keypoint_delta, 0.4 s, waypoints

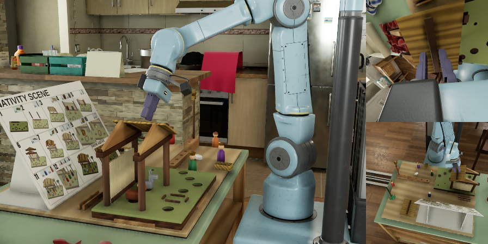R -94 213 1091, -32 89 -33, 27 41 87, 22. Base. Camera 446, 0 21 98, 100 0 0

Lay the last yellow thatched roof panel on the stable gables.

R450493618499515532500503536 B500500500
